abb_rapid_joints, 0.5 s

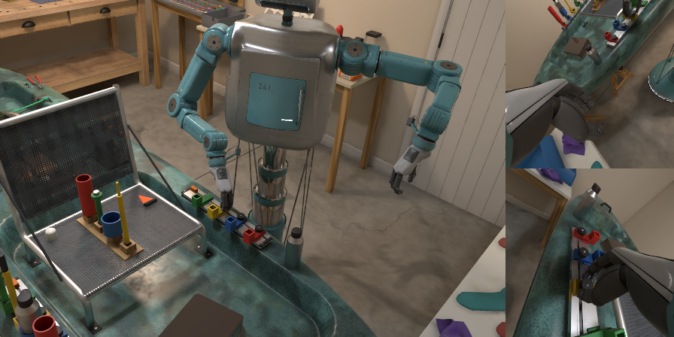R joints 6 28 -42 111 12 -59 21, 360 -107 31, 0 1 -100, 88 47 0, 20, tips 16 29 124, 24 63 125, 6 65 126. L joints 54 88 -58 104 96 -68 -26, 364 460 247, -24 20 -95, -73 61 31, 40, tips 15 -19 124, 24 -74 125, 6 -74 126. Torso joints 468. Base. Camera 1637 217 1066, -82 -15 -55, -22 97 6
T_ROB_R: MoveAbsJ [6.0,28.1,-41.5,111.5,11.7,-59.2,20.8], vmax, fine, tool0;
T_ROB_R: g_MoveTo 20.0;
T_ROB_R: Set_thumb [16.2,28.8,124.5];
T_ROB_R: Set_index [23.9,62.7,125.4];
T_ROB_R: Set_middle [6.1,64.9,125.8];
T_ROB_L: MoveAbsJ [54.1,88.0,-57.9,103.7,95.7,-67.6,-26.4], vmax, fine, tool0;
T_ROB_L: g_MoveTo 39.8;
T_ROB_L: Set_thumb [15.4,-19.2,124.4];
T_ROB_L: Set_index [23.5,-74.2,125.4];
T_ROB_L: Set_middle [6.0,-73.8,125.6];
Set_torso [467.9];
Set_base [0.0,0.0,0.0];

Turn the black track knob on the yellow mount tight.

T_ROB_R: MoveAbsJ [5.9,28.2,-41.4,111.6,11.0,-59.6,21.3], vmax, fine, tool0;
T_ROB_R: g_MoveTo 5.6;
T_ROB_R: Set_thumb [17.2,32.4,123.5];
T_ROB_R: Set_index [23.9,60.5,125.1];
T_ROB_R: Set_middle [6.4,61.6,124.9];
T_ROB_L: MoveAbsJ [54.1,88.0,-57.8,103.9,95.6,-67.7,-26.2], vmax, fine, tool0;
T_ROB_L: g_MoveTo 39.7;
T_ROB_L: Set_thumb [15.5,-19.8,124.0];
T_ROB_L: Set_index [23.6,-74.2,125.4];
T_ROB_L: Set_middle [6.0,-73.2,125.1];
Set_base [-0.1,-0.1,0.0];
